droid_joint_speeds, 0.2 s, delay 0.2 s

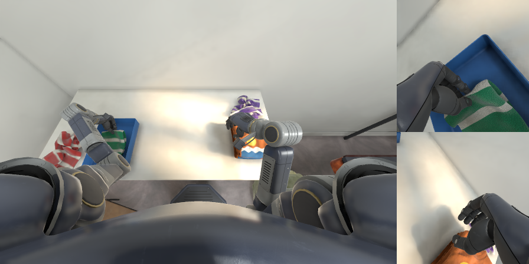R joints 1 -4 2 135 18 -92 -20, 368 -147 243, 8 4 -100, 90 42 9, 30, tips 15 24 124, 21 69 126, 4 69 126, -13 70 121, -27 72 109. L joints 39 35 4 58 11 -78 -44, 468 496 67, -30 0 -95, -95 0 30, 2, tips 15 -34 126, 22 -53 126, 1 -51 126, -12 -47 122, -27 -49 110. Torso joints 704. Base. Head 0 62. Camera 98 1 746, 47 0 -88, 0 -100 0

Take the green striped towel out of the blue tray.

[0.00, 0.00, 0.00, 0.00, 0.00, 0.00, 0.00, 0.68, 0.000, 0.000, 0.000, 0.000, 0.000, 0.000, 0.000, 0.000, 0.000, 0.000, 0.000, 0.000, 0.000, 0.000, 0.000, 0.10, -0.07, 0.09, 0.54, 0.26, -0.34, -0.22, 1.00, 0.000, -0.005, -0.002, 0.000, 0.000, 0.000, 0.000, 0.000, 0.000, 0.000, 0.000, 0.000, 0.000, 0.000, 0.000, 0.000, 0.000, 0.000, 0.00, 0.00, 0.00]
